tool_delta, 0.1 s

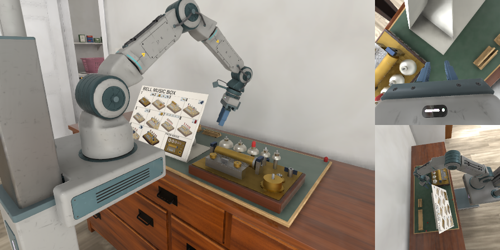R 148 309 1000, -36 93 -2, -6 0 100, 36. Base. Camera 462, 0 31 95, 100 0 0

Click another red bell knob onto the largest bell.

R521546517498498505500 B500500500
